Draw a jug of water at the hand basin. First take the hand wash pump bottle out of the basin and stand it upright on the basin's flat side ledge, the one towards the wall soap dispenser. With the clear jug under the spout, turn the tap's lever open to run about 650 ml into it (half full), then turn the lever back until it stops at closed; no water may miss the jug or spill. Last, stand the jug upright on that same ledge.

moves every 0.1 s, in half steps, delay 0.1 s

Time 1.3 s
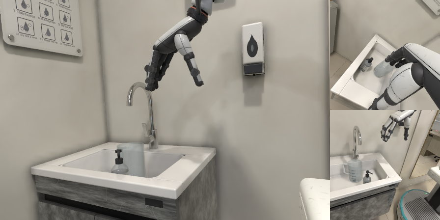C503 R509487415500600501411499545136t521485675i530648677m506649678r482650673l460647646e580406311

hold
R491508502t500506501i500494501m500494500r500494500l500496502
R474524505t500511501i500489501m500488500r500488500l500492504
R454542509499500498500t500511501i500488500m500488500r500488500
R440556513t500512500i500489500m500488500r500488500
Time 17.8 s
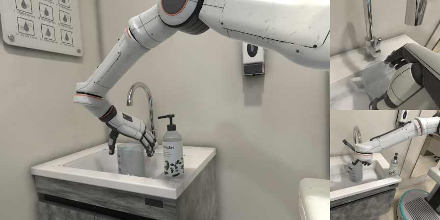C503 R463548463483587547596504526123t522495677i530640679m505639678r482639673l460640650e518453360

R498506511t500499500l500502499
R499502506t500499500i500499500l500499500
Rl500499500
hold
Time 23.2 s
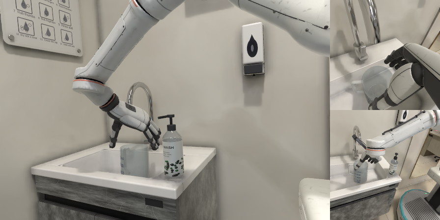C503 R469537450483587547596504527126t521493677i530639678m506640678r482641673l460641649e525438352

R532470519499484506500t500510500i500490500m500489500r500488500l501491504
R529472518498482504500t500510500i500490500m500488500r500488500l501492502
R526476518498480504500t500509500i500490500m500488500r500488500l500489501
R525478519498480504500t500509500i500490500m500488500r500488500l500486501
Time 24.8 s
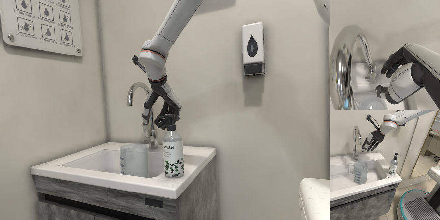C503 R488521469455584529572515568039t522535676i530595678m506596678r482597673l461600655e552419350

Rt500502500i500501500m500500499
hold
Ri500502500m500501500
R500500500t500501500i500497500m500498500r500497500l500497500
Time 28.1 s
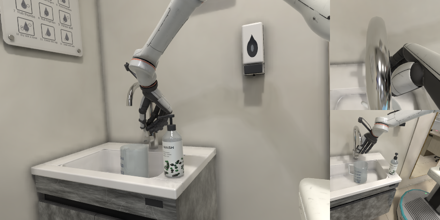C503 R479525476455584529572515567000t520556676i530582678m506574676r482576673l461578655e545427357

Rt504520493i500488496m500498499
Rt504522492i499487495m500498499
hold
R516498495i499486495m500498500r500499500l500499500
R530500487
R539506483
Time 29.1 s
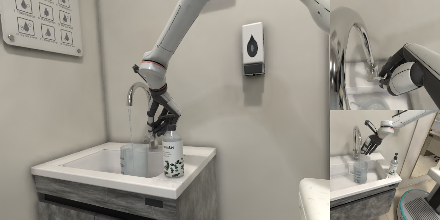C503 R489530471455584530572515568000t519557676i530580678m506571675r482574673l461577655e550422354

R528522487
R520514493
R512504496
hold
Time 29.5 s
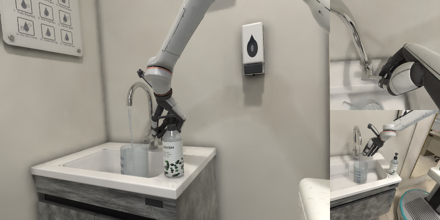C503 R491533470455584530572515568000t520557676i530580678m506571675r482574673l461577655e550422354

hold
hold
hold
hold
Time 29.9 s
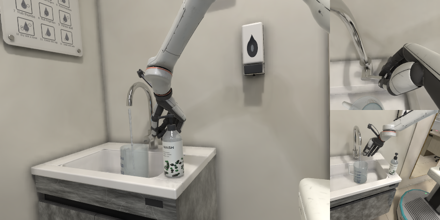C503 R491533470455584530572515568000t520557676i530580678m506571675r482574673l461577655e550422354

hold
Rt506524491
hold
hold
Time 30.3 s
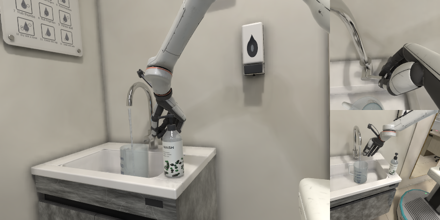C503 R491533470455584530572515568000t521557676i530580678m506571675r482574673l461577655e550422354

hold
R509498498
hold
hold
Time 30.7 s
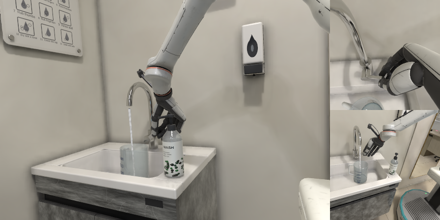C503 R491533470455584530572515568000t521557676i530580678m506571675r482574673l461577655e550422354

hold
hold
hold
hold
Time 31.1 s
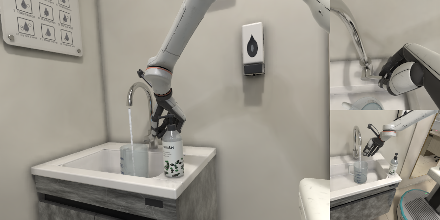C503 R491533470455584530572515568000t521557676i530580678m506571675r482574673l461577655e550422354

hold
hold
hold
hold
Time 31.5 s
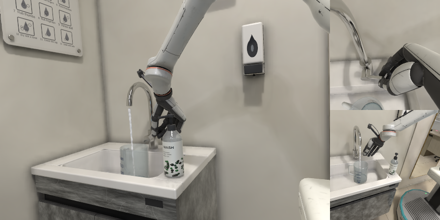C503 R491533470455584530572515568000t521557676i530580678m506571675r482574673l461577655e550422354

hold
hold
hold
hold
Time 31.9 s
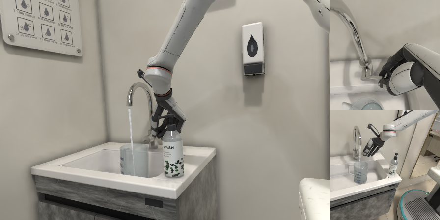C503 R491533470455584530572515568000t521557676i530580678m506571675r482574673l461577655e550422354

hold
hold
hold
hold
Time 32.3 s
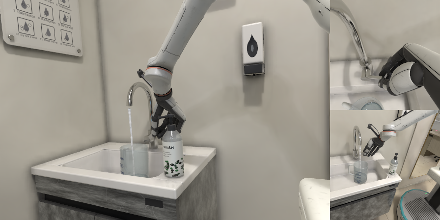C503 R491533470455584530572515568000t521557676i530580678m506571675r482574673l461577655e550422354

hold
hold
hold
hold
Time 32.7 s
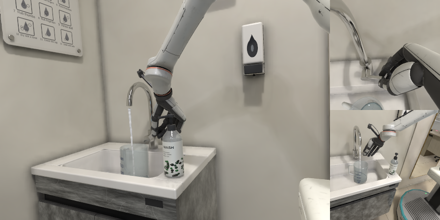C503 R491533470455584530572515568000t521557676i530580678m506571675r482574673l461577655e550422354

hold
hold
hold
hold
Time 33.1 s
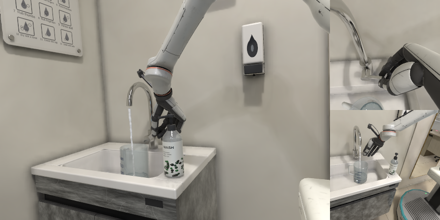C503 R491533470455584530572515568000t521557676i530580678m506571675r482574673l461577655e550422354

hold
hold
hold
hold
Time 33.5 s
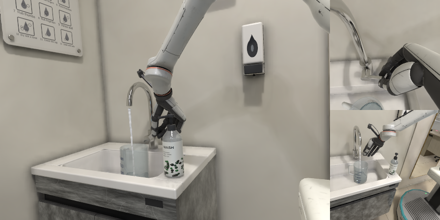C503 R491533470455584530572515568000t521557676i530580678m506571675r482574673l461577655e550422354

hold
hold
hold
Rt507524491
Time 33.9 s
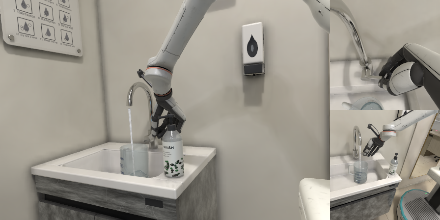C503 R491533470455584530572515568000t521557676i530580678m506571675r482574673l461577655e550422354

hold
hold
hold
hold
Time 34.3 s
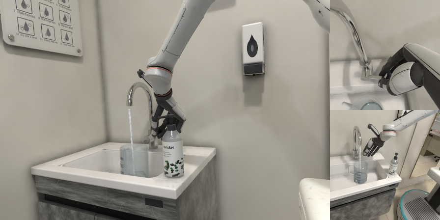C503 R491533470455584530572515568000t521556676i530580678m506571675r482574673l461577655e550422354

hold
hold
hold
hold
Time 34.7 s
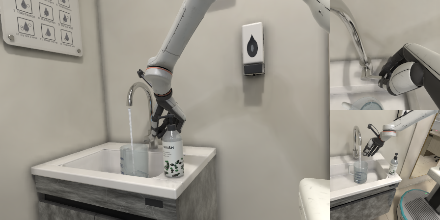C503 R491533470455584530572515568000t521556676i530580678m506571675r482574673l461577655e550422354

hold
hold
hold
hold
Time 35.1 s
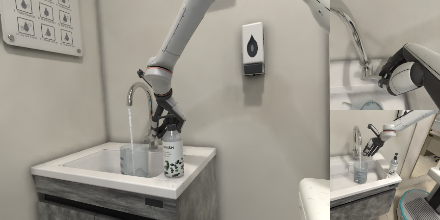C503 R492533470455584530572515568000t521556676i530580678m506571675r482574673l461577655e550422354

hold
hold
hold
hold
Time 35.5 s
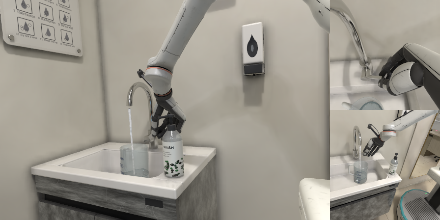C503 R492533470455584530572515568000t521556676i530580678m506571675r482574673l461577655e550422354

hold
hold
hold
hold
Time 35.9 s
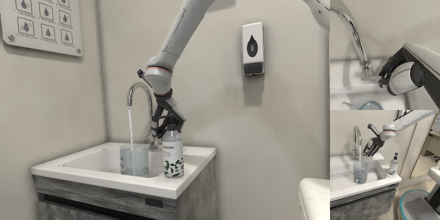C503 R492533470455584530572515568000t521556676i530580678m506571675r482574673l461577655e550422354

hold
hold
hold
hold
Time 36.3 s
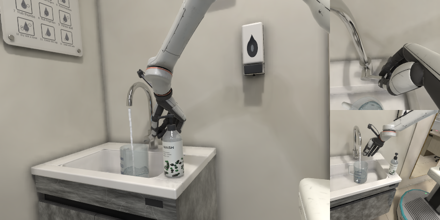C503 R492533470455584530572515568000t521556676i530580678m506571675r482574673l461577655e550422354

hold
hold
hold
hold
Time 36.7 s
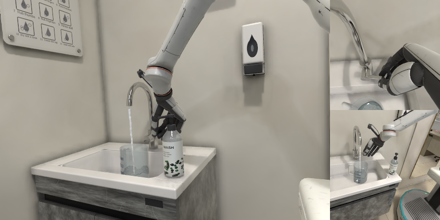C503 R492533470455584530572515568000t521556676i530580678m506571675r482574673l461577655e550422354

hold
hold
hold
hold
